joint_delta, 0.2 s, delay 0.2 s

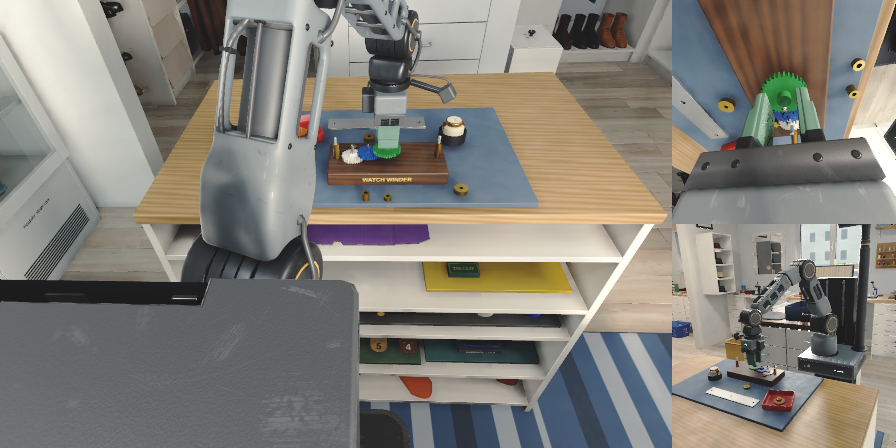R joints 20 23 103 0 54 -111, 480 -156 85, 0 0 -100, -100 -1 0, 28. Torso joints 457. Base. Camera -208 -115 503, 73 7 -68, 5 -100 -5

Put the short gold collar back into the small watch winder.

R528408606500487472500
